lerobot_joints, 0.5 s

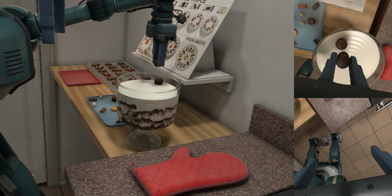R joints 158 61 -110 111 -43 116 -125, 280 -281 394, 0 1 -100, 0 -100 -1, 110. L joints 108 11 -88 61 -76 103 -108, 537 51 266, -1 -1 -100, 34 -94 1, 25. Torso joints 400. Camera 391 -877 487, 12 93 -35, 99 -10 7
{"right_j1.pos": 158.5, "right_j2.pos": 60.8, "right_j3.pos": -109.9, "right_j4.pos": 110.8, "right_j5.pos": -43.5, "right_j6.pos": 115.6, "right_j7.pos": -124.8, "right_grip.pos": 100, "left_j1.pos": 108.3, "left_j2.pos": 11.1, "left_j3.pos": -88.5, "left_j4.pos": 60.9, "left_j5.pos": -75.9, "left_j6.pos": 102.8, "left_j7.pos": -108.4, "left_grip.pos": 23, "t1.pos": 399.9}

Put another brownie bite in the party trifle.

{"right_j1.pos": 158.5, "right_j2.pos": 60.8, "right_j3.pos": -109.9, "right_j4.pos": 110.7, "right_j5.pos": -43.4, "right_j6.pos": 115.6, "right_j7.pos": -124.8, "right_grip.pos": 100, "left_j1.pos": 103.8, "left_j2.pos": -0.5, "left_j3.pos": -90.5, "left_j4.pos": 46.0, "left_j5.pos": -79.3, "left_j6.pos": 98.6, "left_j7.pos": -112.8, "left_grip.pos": 22, "t1.pos": 399.9}
